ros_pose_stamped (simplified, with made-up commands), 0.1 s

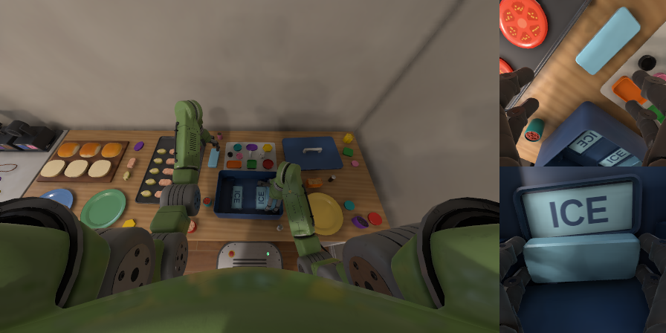R 374 -104 29, 2 14 -99, 99 -11 0, 114, tips 18 -66 147, 18 64 147, -18 66 147, -18 -66 147. L 558 217 137, 0 0 -100, 59 -81 0, 99, tips 18 58 147, 18 -57 147, -18 -57 147, -18 57 147. Base. Head 0 60. Camera 100 0 806, 49 0 -87, 0 -100 0
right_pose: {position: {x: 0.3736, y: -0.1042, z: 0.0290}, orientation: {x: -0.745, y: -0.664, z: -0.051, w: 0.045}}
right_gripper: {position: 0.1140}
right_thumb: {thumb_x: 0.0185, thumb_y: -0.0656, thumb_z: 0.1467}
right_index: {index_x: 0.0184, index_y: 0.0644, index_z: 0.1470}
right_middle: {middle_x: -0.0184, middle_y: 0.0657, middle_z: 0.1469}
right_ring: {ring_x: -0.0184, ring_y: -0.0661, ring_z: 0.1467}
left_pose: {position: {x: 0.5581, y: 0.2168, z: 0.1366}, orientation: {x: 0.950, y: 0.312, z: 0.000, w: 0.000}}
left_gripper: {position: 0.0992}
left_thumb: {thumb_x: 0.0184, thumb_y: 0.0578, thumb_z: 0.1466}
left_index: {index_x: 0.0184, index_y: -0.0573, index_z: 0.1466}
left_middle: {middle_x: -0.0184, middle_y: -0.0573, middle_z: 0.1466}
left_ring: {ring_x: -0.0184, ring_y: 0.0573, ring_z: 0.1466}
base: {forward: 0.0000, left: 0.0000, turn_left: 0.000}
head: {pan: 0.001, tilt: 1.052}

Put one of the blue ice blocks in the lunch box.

right_pose: {position: {x: 0.3736, y: -0.1042, z: 0.0292}, orientation: {x: -0.745, y: -0.664, z: -0.051, w: 0.045}}
right_gripper: {position: 0.0957}
right_thumb: {thumb_x: 0.0185, thumb_y: -0.0375, thumb_z: 0.1497}
right_index: {index_x: 0.0184, index_y: 0.0213, index_z: 0.1474}
right_middle: {middle_x: -0.0184, middle_y: 0.0218, middle_z: 0.1474}
right_ring: {ring_x: -0.0184, ring_y: -0.0208, ring_z: 0.1472}
left_pose: {position: {x: 0.5580, y: 0.2170, z: 0.1366}, orientation: {x: 0.950, y: 0.312, z: 0.000, w: 0.000}}
left_gripper: {position: 0.0995}
left_thumb: {thumb_x: 0.0184, thumb_y: 0.0582, thumb_z: 0.1468}
left_index: {index_x: 0.0184, index_y: -0.0573, index_z: 0.1465}
left_middle: {middle_x: -0.0184, middle_y: -0.0573, middle_z: 0.1465}
left_ring: {ring_x: -0.0184, ring_y: 0.0573, ring_z: 0.1465}
